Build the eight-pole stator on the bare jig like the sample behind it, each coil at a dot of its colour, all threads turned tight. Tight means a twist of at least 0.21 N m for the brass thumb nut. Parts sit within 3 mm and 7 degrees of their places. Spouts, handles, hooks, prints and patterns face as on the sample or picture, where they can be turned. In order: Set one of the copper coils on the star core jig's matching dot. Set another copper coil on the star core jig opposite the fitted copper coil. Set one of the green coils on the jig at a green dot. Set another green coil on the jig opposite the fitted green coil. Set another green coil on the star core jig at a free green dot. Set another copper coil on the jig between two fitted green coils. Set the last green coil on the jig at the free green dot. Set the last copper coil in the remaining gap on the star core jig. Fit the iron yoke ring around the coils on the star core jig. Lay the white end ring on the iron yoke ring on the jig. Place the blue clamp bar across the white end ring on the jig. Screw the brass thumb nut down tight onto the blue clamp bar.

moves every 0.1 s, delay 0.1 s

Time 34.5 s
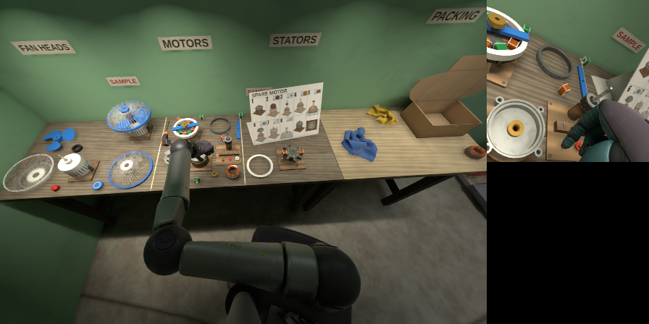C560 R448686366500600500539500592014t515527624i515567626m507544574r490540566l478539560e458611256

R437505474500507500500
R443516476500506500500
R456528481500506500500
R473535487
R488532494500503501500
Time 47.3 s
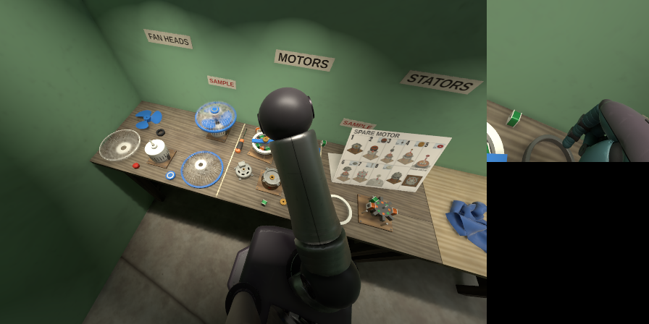C560 R558676391509599514551483584014t515527625i515567626m506543574r490540566l479539560e519562306

B509518515
B504508507
hold
hold
hold
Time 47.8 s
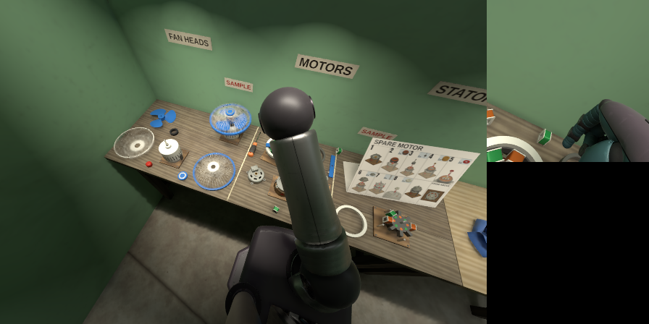C560 R558676391509599514551483584014t515527625i515567626m506543574r490540566l479539560e519562307

hold
hold
hold
hold
R513500510502497499500
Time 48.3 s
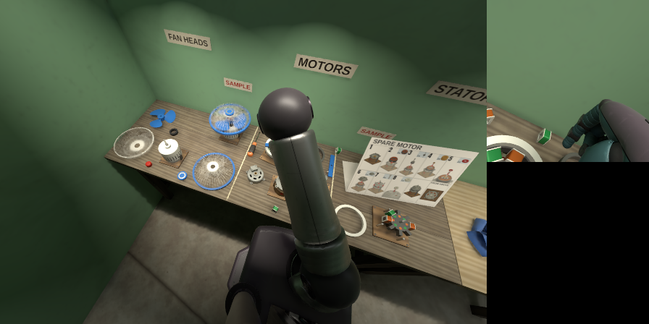C560 R557676392509599514551483584014t515527625i515567626m506543574r490540566l479539560e518562307

R524500522505495498500
R536502534507493497500
R540506539509491496500
R537519536510491496500
R531533530510490496500
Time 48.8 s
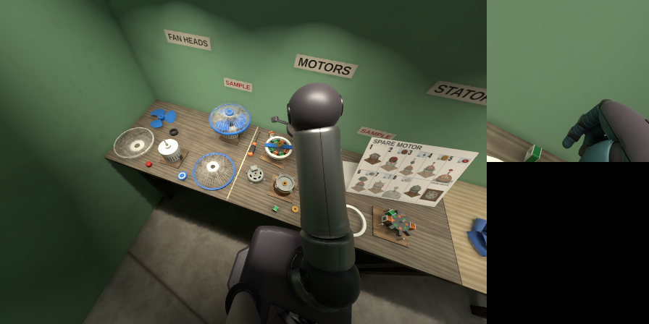C560 R567677401511597521544476586014t515527625i515567626m506543574r490540566l479539560e536564313

R522546520510491497500
R514551512510491497500
R507548505508492498500
R502539501507494499500
R501525498504496499500
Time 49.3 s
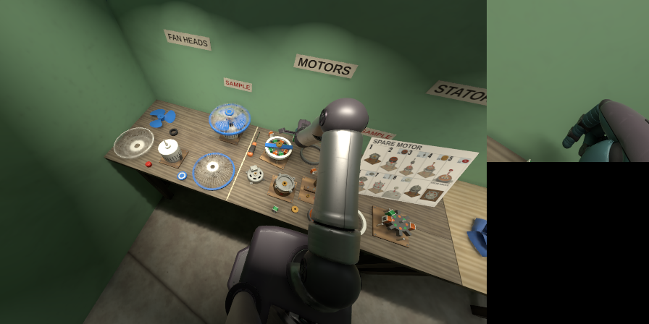C560 R576695411513593535531463587014t515527625i515567626m506543574r490540566l479539560e559582322

R500512498
R500503498501499500500
hold
hold
hold
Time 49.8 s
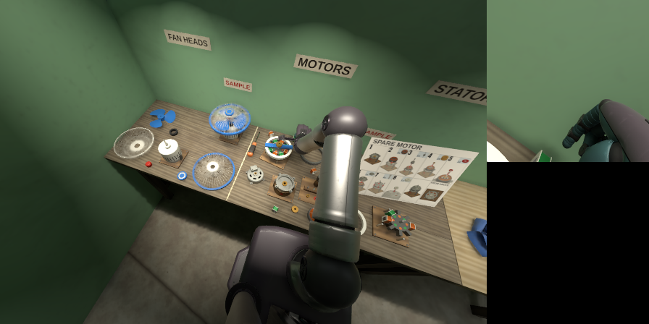C560 R576701411512591539528459587014t515527625i515567626m506543574r490540566l479539560e563588323

R502509505500501500500t500496500i500503500
R504519510500502500500
R504526513500502500500
R504526511500502500500
R503523507
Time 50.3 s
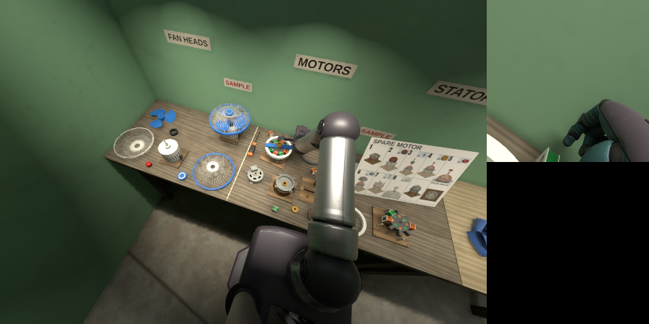C560 R577707414513592538529460587019t515523625i515570626m506544574r490540566l479539560e562594325

R502519502
R501511500
hold
R500501499
hold
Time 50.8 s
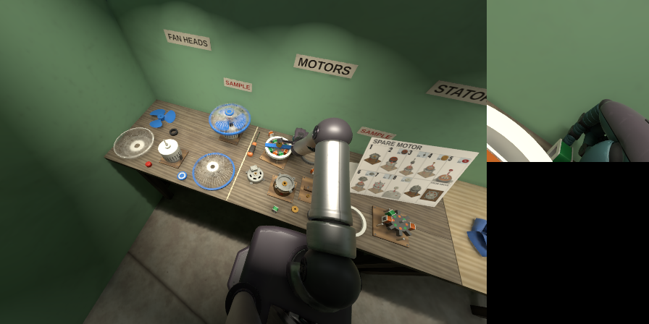C560 R578713416513592538530460586019t515523625i515570626m506544574r490540566l479539560e562601327

hold
hold
Rt500508500i500494500
hold
Rt500508499i500493499
Rt500504499
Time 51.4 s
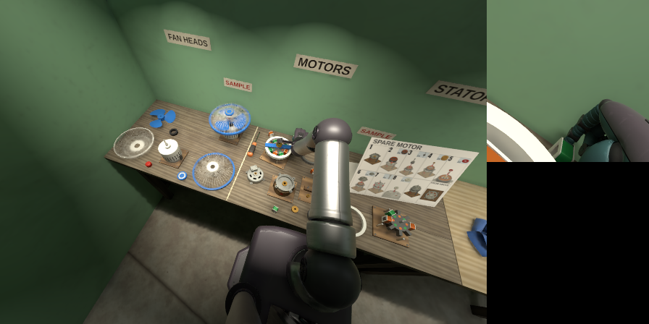C560 R578714416513592538530460586013t515527625i515567626m506544574r490540566l479539560e562601327

Rt501509497i501490497m500500498r500500498l500500498
Rt501514496i502487496m500500497r500500497
R501495499i502487496m500500497r500500497l501500497
R501488499t501515496m500500497r500500497
R500481497m500500497r500500497l501501497
